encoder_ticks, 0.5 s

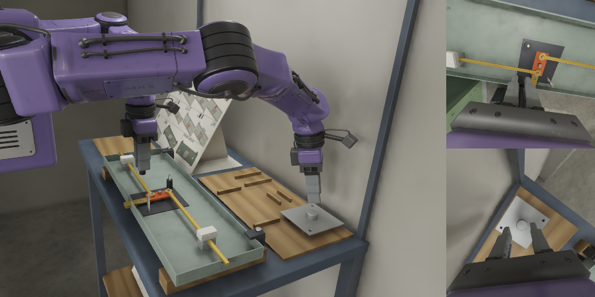R joints 100 20 50 57 86 74 57, 668 -237 89, 15 -15 -98, -71 -70 0, 40. L joints 97 23 74 123 -64 -91 -55, 328 12 123, 0 1 -100, -1 -100 -1, 14. Torso joints 824. Base. Camera 92 -778 483, 47 80 -36, 87 -49 5
3181,2278,2618,2698,3024,2891,2701,40,3152,2314,2894,3442,1316,1013,1423,14,824,0,0,2048

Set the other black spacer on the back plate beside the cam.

3182,2277,2618,2698,3024,2893,2701,40,3141,2123,2913,3323,1334,1026,1489,0,823,0,0,2048
